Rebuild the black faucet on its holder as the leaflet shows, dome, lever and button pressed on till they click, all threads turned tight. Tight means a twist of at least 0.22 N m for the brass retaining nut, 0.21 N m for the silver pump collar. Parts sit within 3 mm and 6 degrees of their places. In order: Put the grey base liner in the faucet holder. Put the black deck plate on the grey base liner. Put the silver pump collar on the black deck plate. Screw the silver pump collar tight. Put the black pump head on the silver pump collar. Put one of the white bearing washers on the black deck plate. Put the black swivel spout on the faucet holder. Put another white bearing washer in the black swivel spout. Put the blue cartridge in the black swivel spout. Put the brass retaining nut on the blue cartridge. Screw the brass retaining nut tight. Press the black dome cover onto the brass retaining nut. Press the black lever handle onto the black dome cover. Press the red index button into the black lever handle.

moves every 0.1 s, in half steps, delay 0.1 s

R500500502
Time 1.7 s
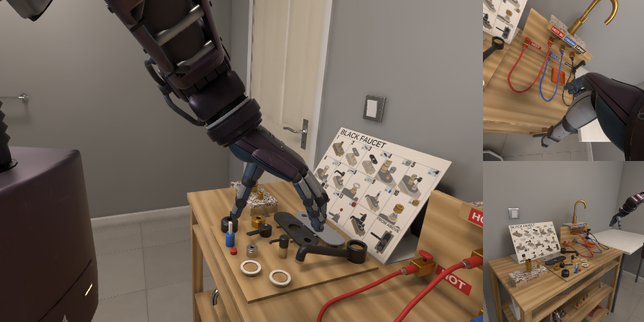C518 R513547333500600500600500493080t513490603i518589604m503590605r489590602l476588586e477481272

R500496502
R500488502e500488500
R498476500e500476500
R498466500e500464500
R498458502e500458500
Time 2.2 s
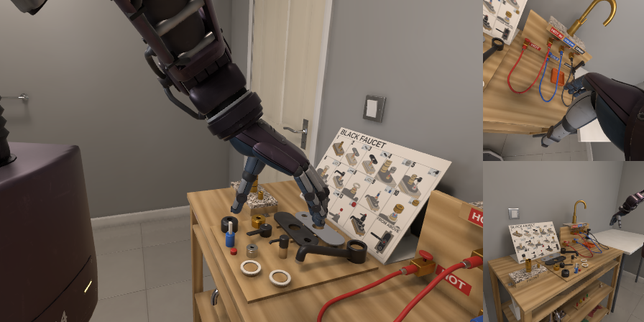C518 R513543333500600500600500492080t513490603i518589604m503590605r489590602l476588586e477476271

R500448502e498454498
R500444502e498454498
R498450502e500456498
R498456502e500456500
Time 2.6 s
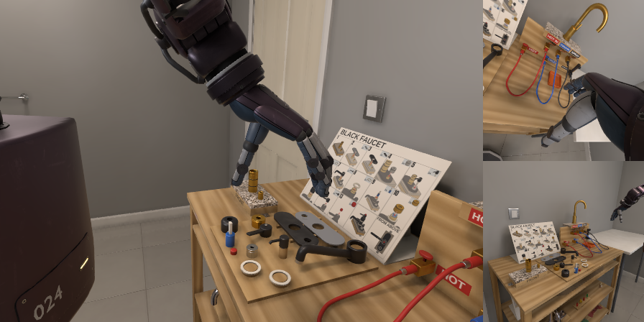C518 R513533333500600500600500492080t513490603i518589604m503590605r489590602l476588586e477467271

R498458502e500456500
R500460502e500456500
R500458502e500456500
R498456500e500456500
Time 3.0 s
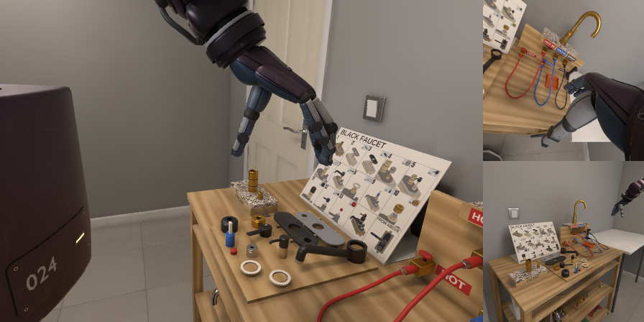C518 R513523333500600500600500493080t513490603i518589604m503590605r489590602l476588586e477458271

R498454500e500456500
R498454502e500454500
R500456502e500456502
R500458502e500456500
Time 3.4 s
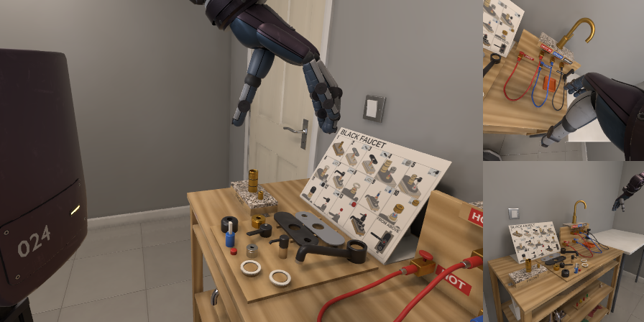C518 R513515333500600500600500492080t513490603i518589604m503590605r489590602l476588586e477449271

R500456502e500456500
R498458502e500456500
R498458502e500456500
R498456502e500456500
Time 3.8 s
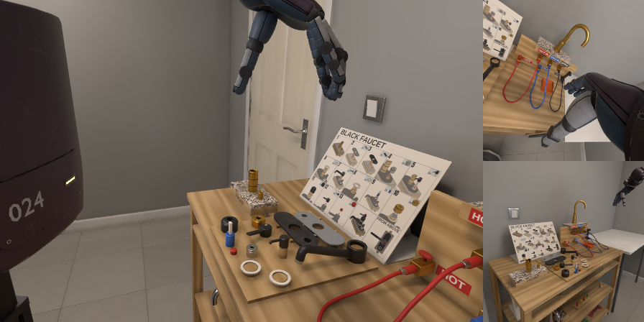C518 R513506333500600500600500492080t513490603i518589604m503590605r489590602l476588586e477439271

R500460502e502458500
R500468502e503460503
R500480500e503470503
hold
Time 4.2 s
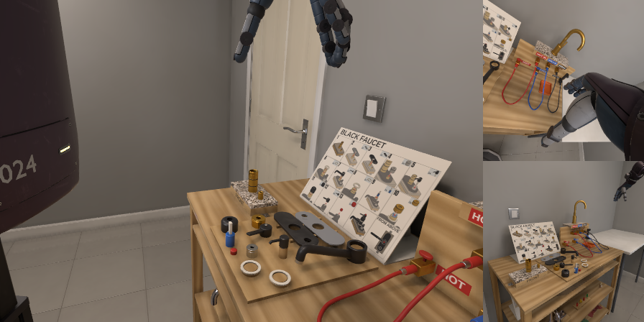C518 R513498333500600500600500493080t513490603i518589604m503590605r489590602l476588586e477432272

hold
hold
R498498502
hold
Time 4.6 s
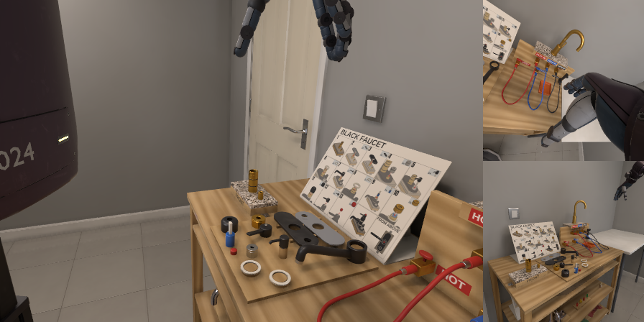C518 R513498333500600500600500492080t513490603i518589604m503590605r489590602l476588586e477431272

hold
B500502502
B501506509
B502511518
B502517527
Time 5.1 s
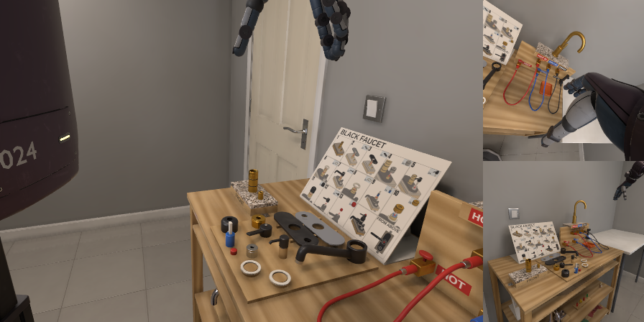C518 R513498339500600500600500496080t513490603i518589604m503590605r489590602l476588586e479431276

B502524535
B503529544
B504533551
B504538558
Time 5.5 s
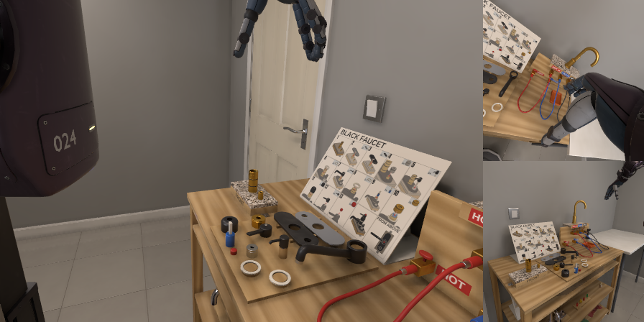C518 R512498362500600500600500508080t513490603i518589604m503590605r489590602l476588586e486431296

B504543564
B503546568
B503549573
B504550577
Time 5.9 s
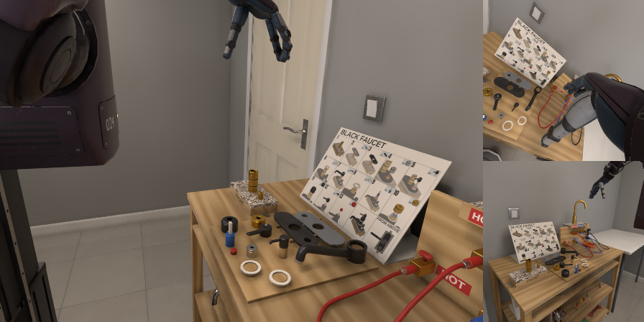C518 R504498399500600500596500528080t513490603i518589604m503590605r489590602l476588586e492431329

B504552580
B504554581
B504553581
B504553581
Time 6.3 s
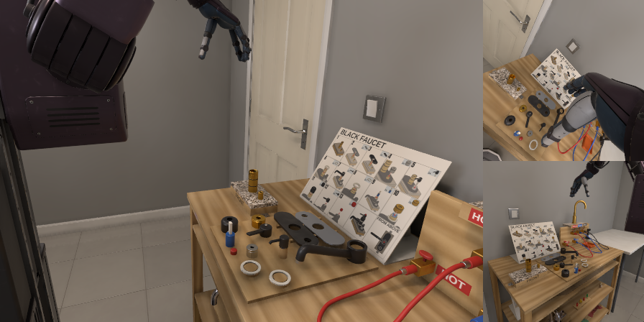C518 R482498445500600500584500554080t513490603i518589604m503590605r489590602l476588586e491431368

B503552579
B504550576
B504548572
B504545567
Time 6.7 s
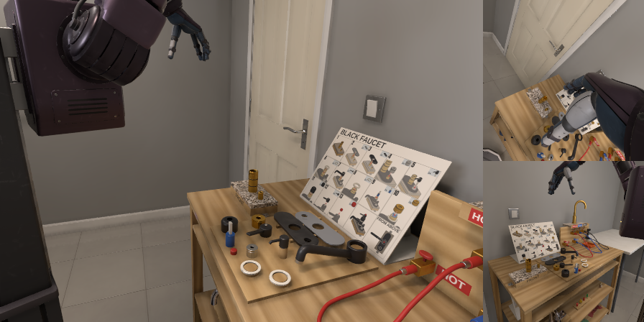C518 R457498473500600500572500570080t513490603i518589604m503590605r489590602l476588586e480431405

B503541562
B503537557
B503532549
B503528543
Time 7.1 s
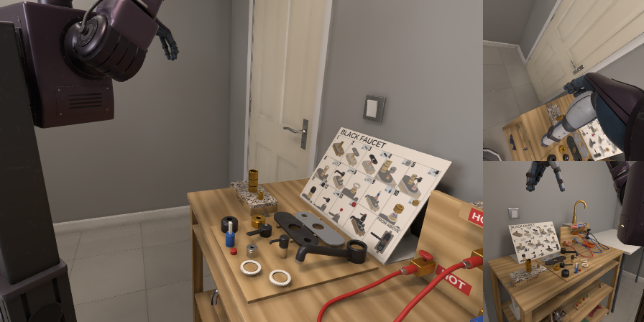C518 R429498495500600500557500582080t513490603i518589604m503590605r489590602l476588586e466431430

B503522534
B502516525
B501511516
B501505507
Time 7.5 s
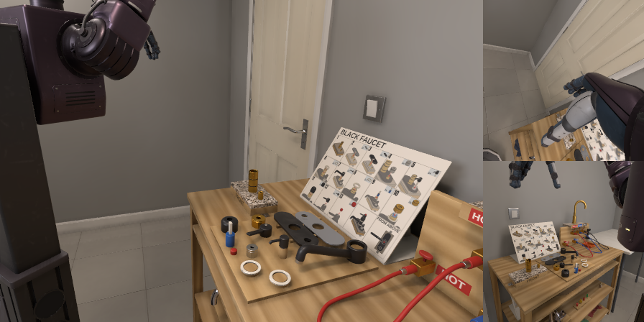C518 R419498501500600500551500586080t513490603i518589604m503590605r489590602l476588586e458431441

hold
hold
hold
hold
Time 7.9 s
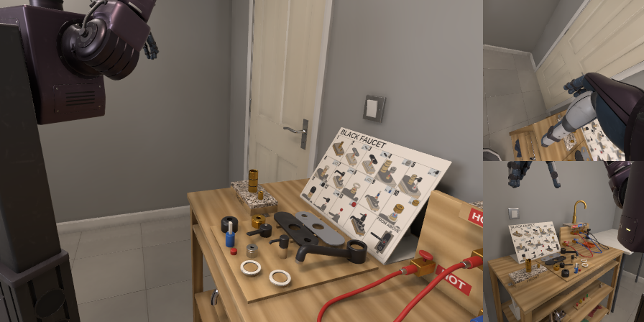C518 R419498501500600500551500586080t513490603i518589604m503590605r489590602l476588586e458431441

hold
hold
R494502499499500504500
R489506496496502511500
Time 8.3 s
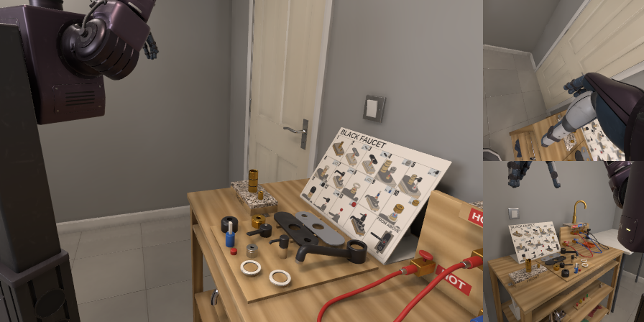C518 R418498501498600499551502586080t513490603i518589604m503590605r489590602l476588586e458431441

R480510494494504522500
R470514492491506533500
R459514490486508542500e538528523
R452514488482512551500e545538527
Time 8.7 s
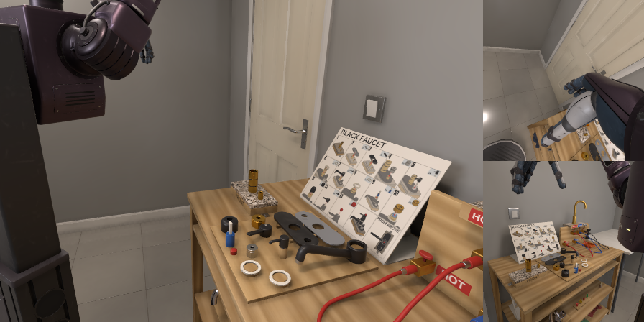C518 R412501499478597494553517583080t513490603i518589604m503590605r489590602l476588586e464435444

R446508485479516562500e551546528
R441498484474522569500e557554527
R443486484469526576500e563564527
R446474485463530584500e567576525
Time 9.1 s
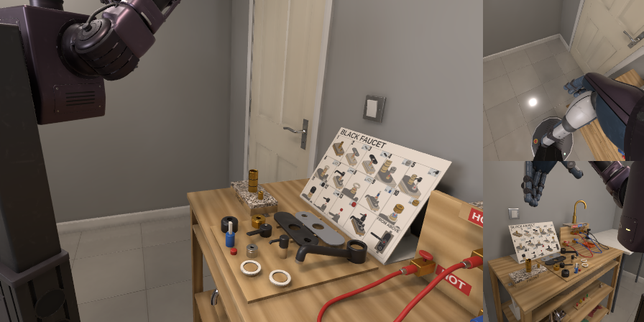C518 R400500496435574486547555569080t513490603i518589604m503590605r489590602l476588586e475446450

R453458490456534589500e570586522
R469444498448538591500e569596516
R488432511439542595500e570606510
R511424524431544599500e567616500
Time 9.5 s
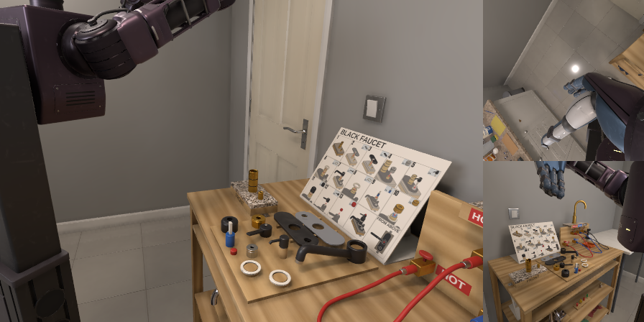C518 R392487495401514493511594533080t513490603i518589604m503590605r489590602l476588586e488464453

R539424537426546602500e563624489
R570430550420546603500e558628475
R599444561414546604500e550630465
R627464569410544603500
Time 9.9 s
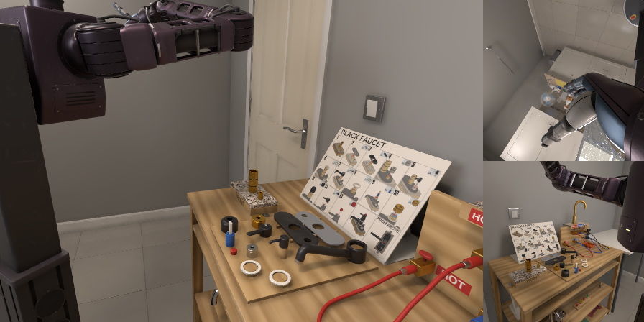C518 R406471507420453536445583487080t513490603i518589604m503590605r489590602l476588586e500489449

R650492570408540604500
R668520568408538606500e526622429
R681552559409538608500e517616419
R688580546411538607500e511602408
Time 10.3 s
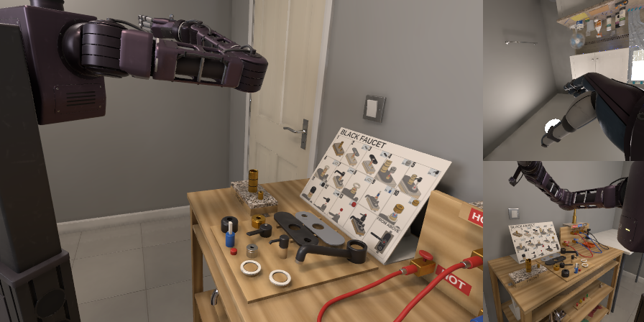C518 R442473522476454585403509477080t513490603i518589604m503590605r489590602l476588586e506512435

R693606530414540606500
R703632514415546610500
R716656495416556614500
R722678467418570616500
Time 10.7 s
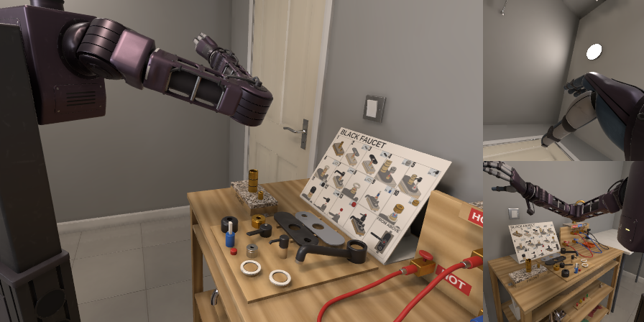C518 R486501525522513597428436525080t513490603i518589604m503590605r489590602l476588586e506525414

R715688433422580613500
R690678404432582601500e494502415
R658654386441580586500e497488429
R627628379450578572500
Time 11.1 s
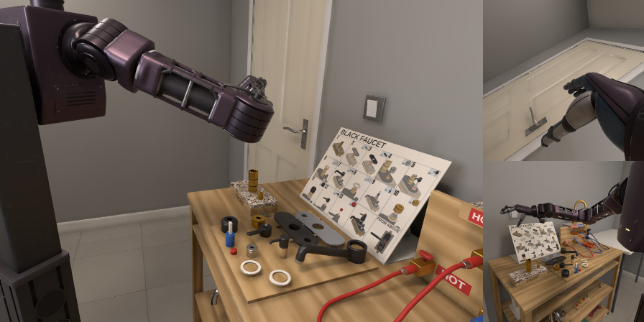C518 R526539506532575557510437577080t513490603i518589604m503590605r489590602l476588586e505527397

R600608376456576561500
R578588377462570551500
R559570383466564542500e497486468
R544554392471556535500e496490474
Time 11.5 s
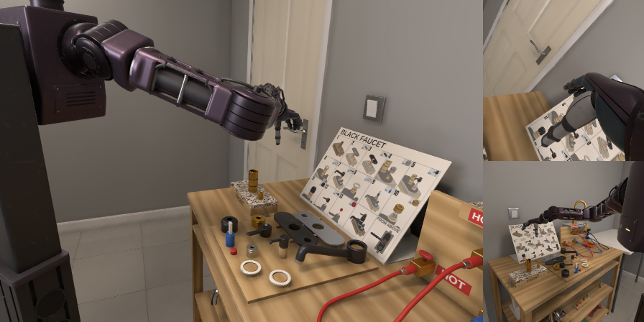C518 R543559480517596521566473570080t513490603i518589604m503590605r489590602l476588586e504524388

R531542405475550528500e498488480
R522528420478542523500e499488484
R513520438483532518500e500490490
R506514454486524513500e498496490
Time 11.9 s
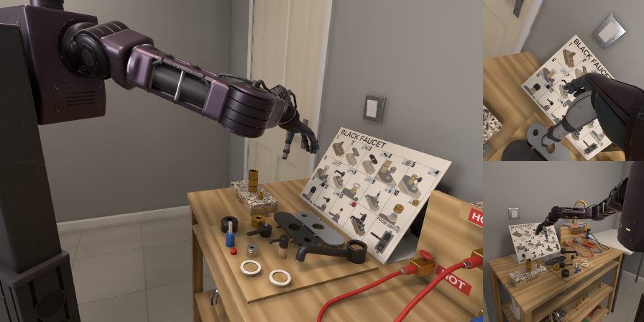C518 R548567462503600504587496549080t513490603i518589604m503590605r489590602l476588586e504521385

R504508471491516506500
hold
R499500496498502500500
R498498500
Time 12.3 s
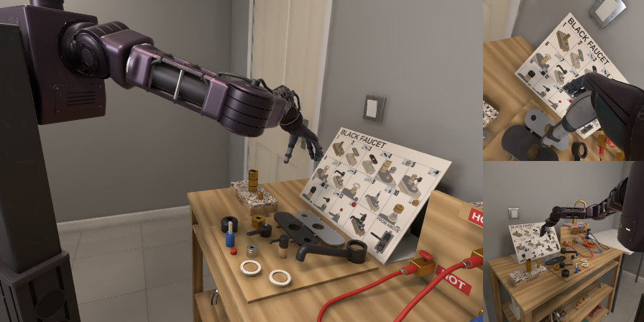C518 R548568458500600500591500542080t513490603i518589604m503590605r489590602l476588586e504521384

hold
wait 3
R496498501
R494498501
hold
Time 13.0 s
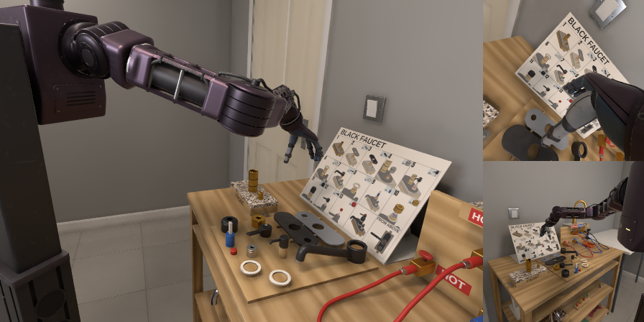C518 R548568458500600500591500542080t513490603i518589604m503590605r489590602l476588586e504521384

hold
R500502500t500501500i500499500m500499500r500499500l500499500
R505512495t500512501i500488501m500488500r500488500l500491504
R512528487t500511501i500487501
R521552475498502500500t500507501i500494501m500489500r500489500
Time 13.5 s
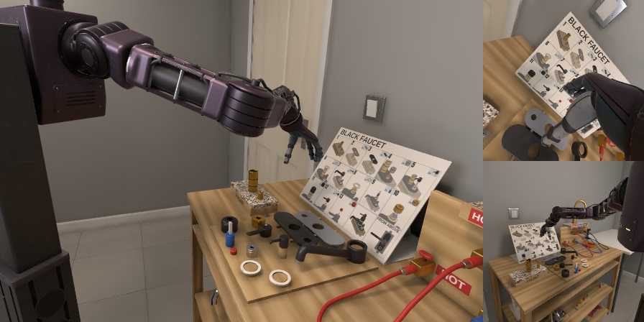C518 R549569457500600500591500542075t513495604i518582605m503584605r490584602l476583588e503522384

R532574467t500505500i500497500l501496502
R539586461498504502500t500510501i500495500
R540590459t500503500i500497500
R540592457498504502500t500513500i500495500m500496500
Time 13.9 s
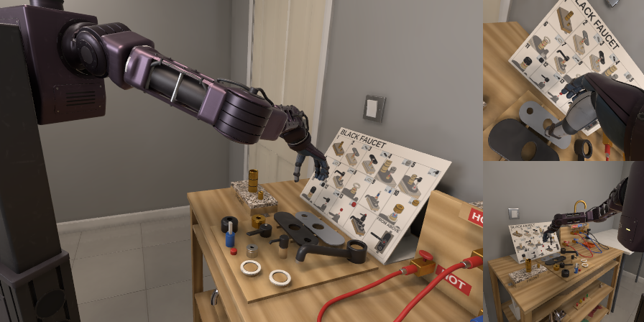C518 R556585450498600499591502541058t513505605i518575606m503576605r490577602l477578590e501527384

R536590458t500497500i500502500m500499500
R528578469498502500500
R518564480m500502500
R506548490t500497499
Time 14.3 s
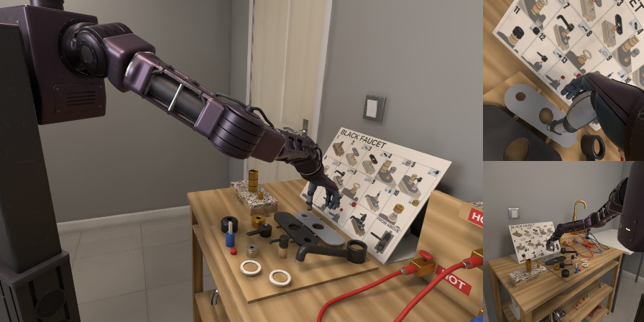C518 R563602443496600498592504539058t513505605i518575606m503575605r490576602l477577591e499535389

R501538496
R498522498
Rt500499500
R498498500
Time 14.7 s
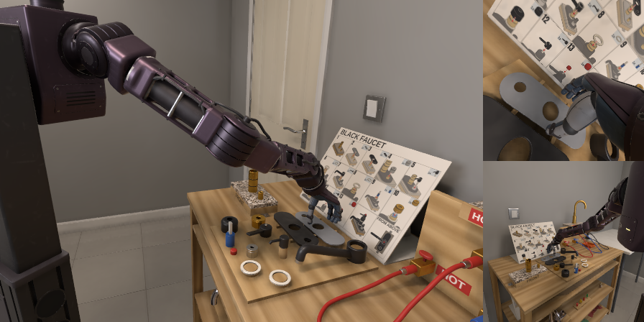C518 R563609441497600498592504539060t513503604i518576606m503576605r490576602l477577591e498538391

hold
hold
R496506501502500498500t500504500i500499500m500499500r500499500
R494512501503500495500t500510500i500496500m500497500
R494514499t500504500i500499500m500499500
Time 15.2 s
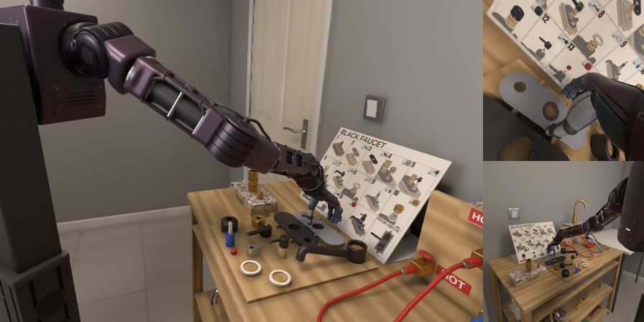C518 R563610442498600498592503539059t513504605i518576606m503576605r490576602l477577591e497539391

R496512501501502496500t500498500
R496508501
Rt500492500i500505500m500505500r500504500l500503499
Rt500489500i500510500m500510500r500509500l499507497
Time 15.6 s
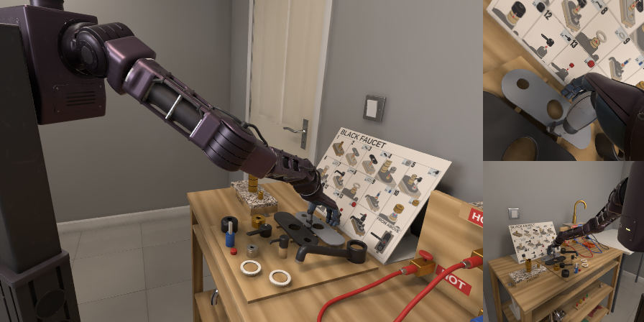C518 R563612442500600499592500538057t512505605i518575606m503575605r490576602l477577591e496540391

R498498500t500490500r500509500
Rt500492500
Rt501495499
Rt500502500i500496500m500497500r500497500l500499500
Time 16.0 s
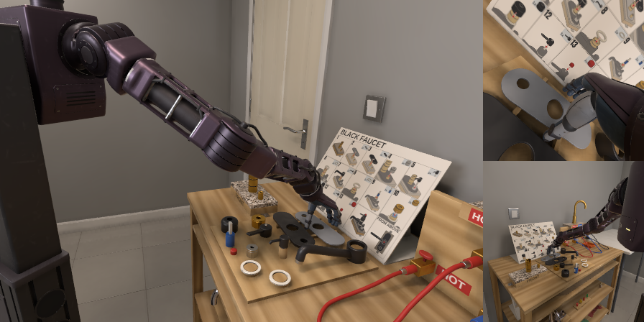C518 R563612442500600499592500538078t512494605i518585606m503584605r490585602l476583589e496540391

Rt500506501i500497500m500498500
Rt500517502i500493501m500496500
Rt501526501i500489502m500493500
Rt500498499i500500499m500499500
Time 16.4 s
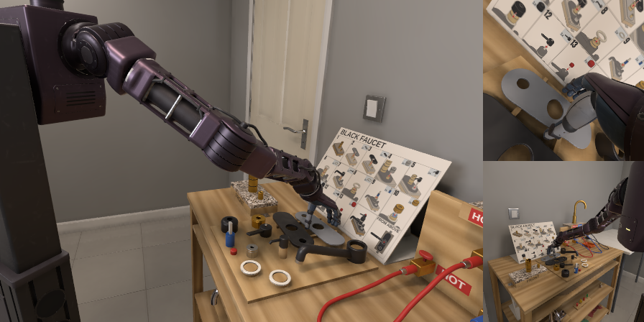C518 R563612442500600499592500538064t512504606i518579606m503581605r490582602l477579590e496540391

Rt500499500i500499500m500498500
R498500500t500482498i500507498m500503500
R498508500t500491498i500504499
R498514500i500503499
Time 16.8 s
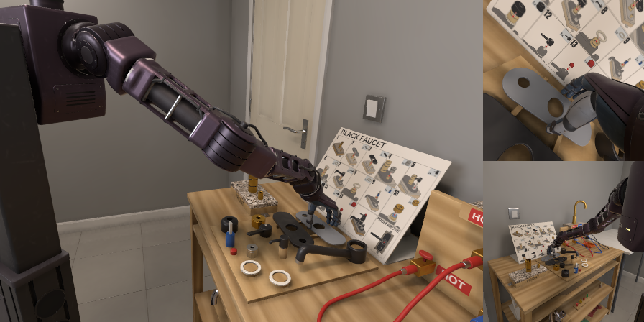C518 R563613441500600499592500538065t513502606i518579606m503580605r490582602l477579590e496540392

R496512501
hold
hold
Rt500508501i500493500m500494500r500495500l500495502
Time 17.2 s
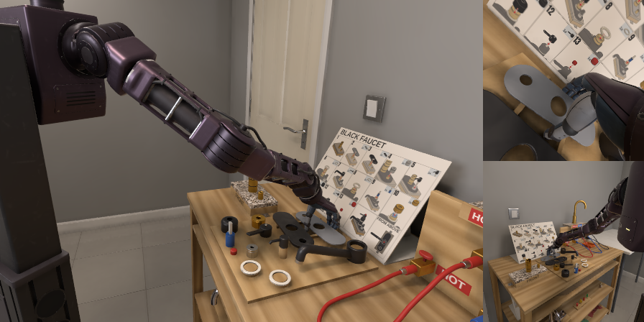C518 R563615442500600499592500538071t513497604i518581605m503581605r490582602l477579590e496541392

Rt500513501i500488500m500488500r500489500l500494502
Rt500506500i500493500m500492500r500493500
Rt500508500i500498500m500501499r500496500l500499500
Rt501520500i500495501m500500499r500499500
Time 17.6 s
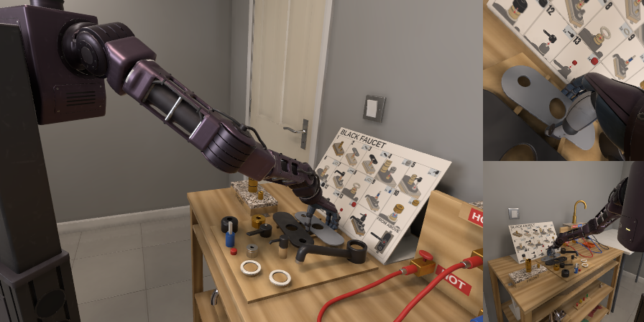C518 R563615442500600499592500538061t513501604i518574605m503575605r490575602l477573592e496541392

Rt501530497i500489500m500497499r500498500
Ri499487500m500494500
Ri499484500m500492500l500499500
Rm500491500l500498500
